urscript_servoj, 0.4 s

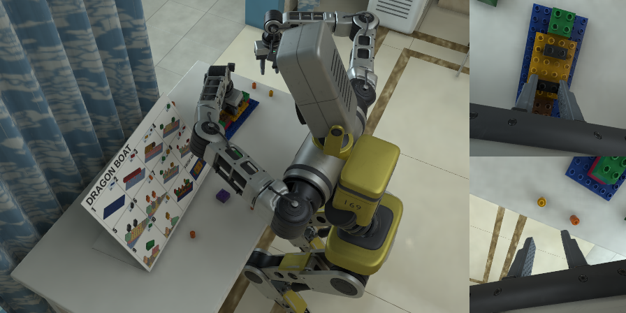R joints 110 77 -109 104 -86 89 -101, 400 -400 82, 1 0 -100, 80 60 0, 41. L joints 96 -14 -103 58 110 -66 155, 446 -189 54, -1 -29 -96, -100 6 0, 31. Torso joints 234. Base. Camera -128 811 1274, 30 -54 -79, -88 -48 0
servoj([1.9252, 1.3460, -1.9065, 1.8155, -1.4996, 1.5577, -1.7591]) # right
rq_move(161) # right
servoj([1.6767, -0.2441, -1.7977, 1.0044, 1.9195, -1.1491, 2.6990]) # left
rq_move(183) # left
set_torso([0.234])
set_base([0.000, 0.000, 0.0000])

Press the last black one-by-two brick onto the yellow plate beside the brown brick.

servoj([1.9245, 1.3449, -1.9067, 1.8134, -1.4990, 1.5574, -1.7602]) # right
servoj([1.6666, -0.2550, -1.8016, 0.9874, 1.9146, -1.1504, 2.6932]) # left
rq_move(207) # left
set_base([0.000, 0.000, 0.0002])
